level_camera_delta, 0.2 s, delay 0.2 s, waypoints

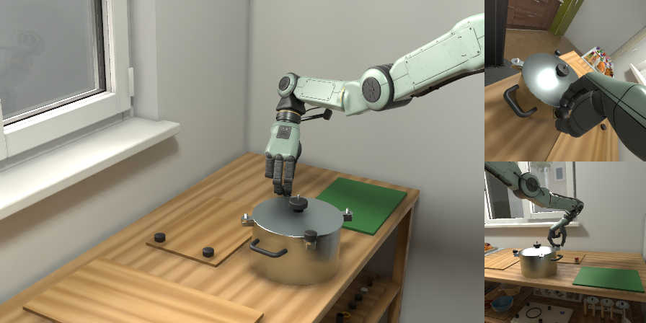R 132 724 1639, 0 100 0, -30 -1 -96, 32, tips 19 31 148, 31 81 150, 8 82 150, -13 48 79. Base. Camera 1662, 1 37 93, 100 -2 0

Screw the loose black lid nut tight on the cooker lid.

R501500500501503500493t500504500i500495500m500495500r500500500 B500500499
